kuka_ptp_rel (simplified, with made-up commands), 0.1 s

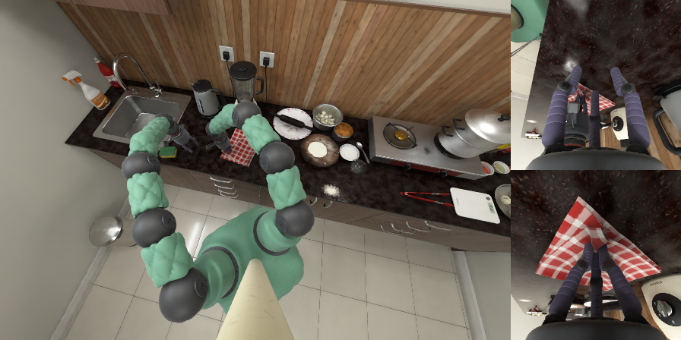R joints 3 61 16 69 -48 45 107, 603 -197 26, -4 -20 -98, 95 31 -10, 11. L joints -9 76 3 47 -9 58 -57, 692 -11 114, -4 -20 -98, 94 31 -10, 50. Torso joints 388. Camera 29 -33 976, 35 -22 -91, -54 -84 0

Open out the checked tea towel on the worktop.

R: PTP_REL {A1 -0.10, A2 0.16, A3 -0.03, A4 -0.15, A5 0.09, A6 0.11, A7 0.01}
R: GRIP(6.3)
